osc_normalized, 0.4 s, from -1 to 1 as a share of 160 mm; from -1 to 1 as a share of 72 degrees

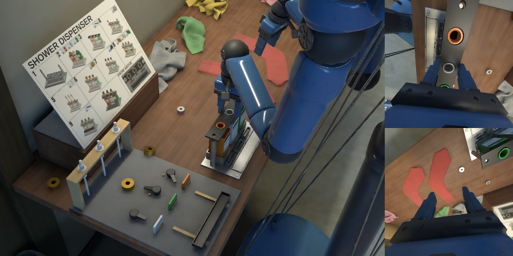R 343 -291 1053, 22 -7 -97, 27 96 0, 64. L 356 -48 952, 0 0 -100, 100 0 0, 45. Base. Camera -10 925 1910, 32 -63 -71, -89 -46 1

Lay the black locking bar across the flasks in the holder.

[0.000, 0.000, 0.000, 0.000, 0.000, 0.000, -0.36, -0.001, 0.001, -0.095, 0.000, 0.000, 0.000, 0.26, 0.000, 0.000, 0.000]
